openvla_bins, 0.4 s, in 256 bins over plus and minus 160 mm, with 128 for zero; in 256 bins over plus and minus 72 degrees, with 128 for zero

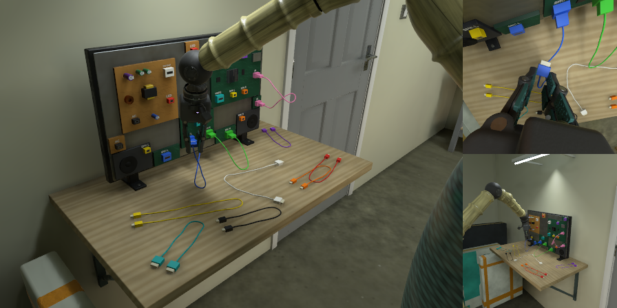R -108 -31 1031, -8 81 58, 98 -4 20, 22. Camera 589, 1 -89 -45

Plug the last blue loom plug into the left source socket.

105 170 158 137 86 106 0
